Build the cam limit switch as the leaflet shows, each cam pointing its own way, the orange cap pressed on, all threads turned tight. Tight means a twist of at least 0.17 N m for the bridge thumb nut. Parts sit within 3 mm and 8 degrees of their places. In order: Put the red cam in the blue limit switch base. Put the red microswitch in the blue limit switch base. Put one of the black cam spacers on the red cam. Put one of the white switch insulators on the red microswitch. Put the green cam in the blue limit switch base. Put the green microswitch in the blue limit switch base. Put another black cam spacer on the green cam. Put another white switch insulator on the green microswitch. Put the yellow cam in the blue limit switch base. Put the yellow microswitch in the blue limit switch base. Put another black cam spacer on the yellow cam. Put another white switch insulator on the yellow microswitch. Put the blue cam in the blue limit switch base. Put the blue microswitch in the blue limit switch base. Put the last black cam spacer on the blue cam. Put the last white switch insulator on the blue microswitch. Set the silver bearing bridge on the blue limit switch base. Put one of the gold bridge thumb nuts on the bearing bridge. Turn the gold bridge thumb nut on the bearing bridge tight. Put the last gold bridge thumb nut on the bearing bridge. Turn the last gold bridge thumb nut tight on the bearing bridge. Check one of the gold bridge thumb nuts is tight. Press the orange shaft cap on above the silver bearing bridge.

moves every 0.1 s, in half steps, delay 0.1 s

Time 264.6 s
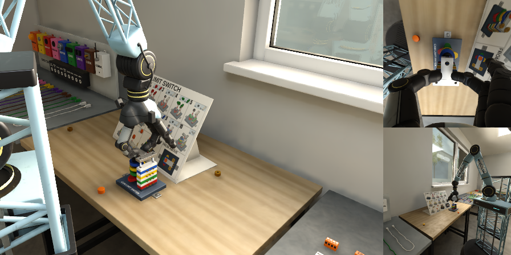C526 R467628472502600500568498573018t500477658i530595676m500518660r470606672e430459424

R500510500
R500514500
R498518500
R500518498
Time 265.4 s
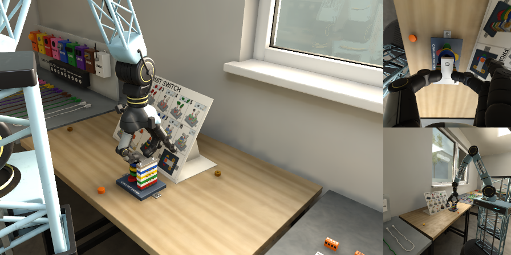C526 R467633472503600500568498573018t500477658i530595676m500518660r470606672e433461428

hold
hold
hold
R500502498498500498500
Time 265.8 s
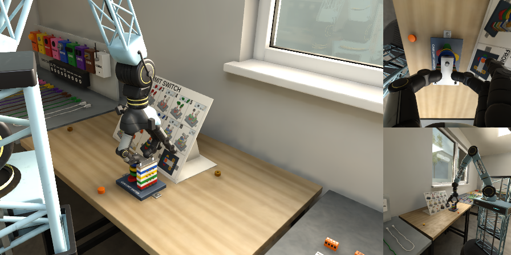C526 R467633472503600500568498573018t500477658i530595676m500518660r470606672e433461429

R500502498496500496500t500504498i500499500m500495497r500502499
Rt500501499i500499500m500498499r500501500
R500500500498500498500t500499500i500501500m500501500
Ri500501500
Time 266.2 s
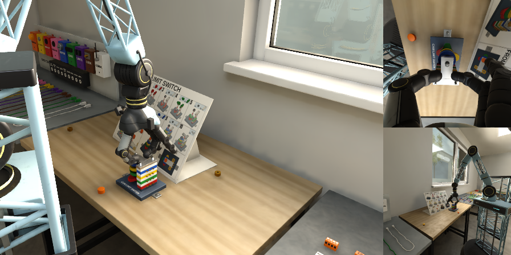C526 R467634472505600499568498573018t500477658i530595676m500518660r470606671e432461430

Rt500498500
Rt500496500i500512494m500505500r500508495
Ri500517491m500505500r500507495
Rt500498500i500516490r500513490
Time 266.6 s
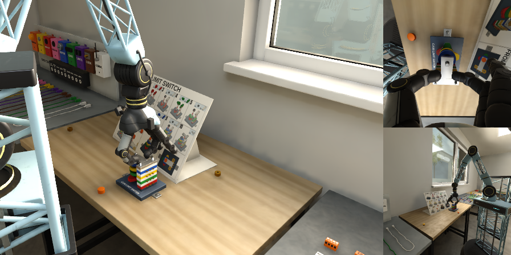C526 R467634472505600498568498573025t500474658i530606671m500522660r470609670e431461430

Ri500515490r500509493
Ri500513490r500508493
R500492500i500510492r500506495
R500482500r500504497
